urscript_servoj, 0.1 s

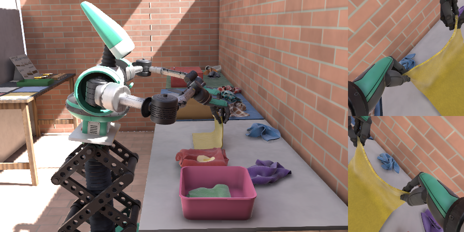R joints 90 34 -85 107 38 -64 64, 571 10 146, 24 8 -97, 91 31 25, 0, tips 16 37 125, 22 50 126, 9 52 127, -13 47 121, -28 49 109. L joints 101 73 -98 112 64 -38 32, 574 240 142, 22 -9 -97, -91 34 -24, 0, tips 14 -44 125, 22 -54 127, 3 -48 125, -12 -47 122, -28 -49 109. Torso joints 222. Base. Camera 348 -1544 600, 0 96 -27, 100 0 -2
servoj([1.5626, 0.5855, -1.4832, 1.8721, 0.6585, -1.1226, 1.1197]) # right
rq_move(255) # right
set_thumb([0.016, 0.037, 0.125]) # right
set_index([0.022, 0.050, 0.126]) # right
set_middle([0.009, 0.052, 0.127]) # right
set_ring([-0.013, 0.047, 0.121]) # right
set_little([-0.028, 0.049, 0.109]) # right
servoj([1.7551, 1.2669, -1.7019, 1.9551, 1.1173, -0.6591, 0.5609]) # left
rq_move(255) # left
set_thumb([0.014, -0.044, 0.125]) # left
set_index([0.022, -0.054, 0.127]) # left
set_middle([0.003, -0.048, 0.125]) # left
set_ring([-0.012, -0.047, 0.122]) # left
set_little([-0.028, -0.049, 0.109]) # left
set_torso([0.222])
set_base([0.000, 0.000, 0.0000])

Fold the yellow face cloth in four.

servoj([1.5355, 0.5956, -1.4912, 1.9400, 0.5748, -1.1886, 1.2181]) # right
set_thumb([0.020, 0.078, 0.103]) # right
set_index([0.019, 0.027, 0.113]) # right
set_middle([0.005, 0.038, 0.119]) # right
set_ring([-0.012, 0.047, 0.121]) # right
servoj([1.7258, 1.3201, -1.7026, 2.0314, 1.0215, -0.6379, 0.6442]) # left
set_thumb([0.020, -0.085, 0.103]) # left
set_index([0.018, -0.027, 0.113]) # left
set_middle([0.005, -0.037, 0.119]) # left
set_ring([-0.012, -0.048, 0.122]) # left
set_base([0.000, 0.000, -0.0001])
